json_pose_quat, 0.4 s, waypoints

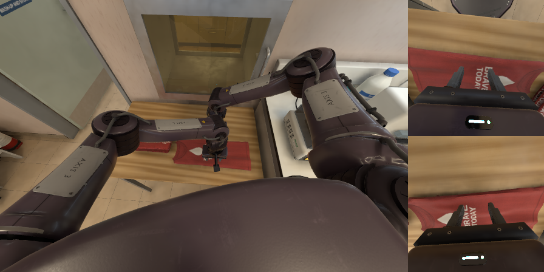R 484 -177 71, -5 2 -100, -32 -95 0, 56. L 363 -135 72, 5 -2 -100, 33 94 0, 56. Base. Camera 122 -20 741, 50 -13 -86, -26 -97 0
{"right": {"position": [0.484, -0.177, 0.071], "rotation": [0.003, -0.986, 0.165, 0.026], "gripper": 0.056}, "left": {"position": [0.363, -0.135, 0.072], "rotation": [0.027, 0.166, 0.986, -0.005], "gripper": 0.056}, "base": [0.000, 0.000, 0.000]}

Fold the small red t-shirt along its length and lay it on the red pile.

{"right": {"position": [0.484, -0.177, 0.026], "rotation": [0.004, -0.987, 0.161, 0.027]}, "left": {"position": [0.359, -0.134, 0.025], "rotation": [0.026, 0.166, 0.986, -0.004]}}
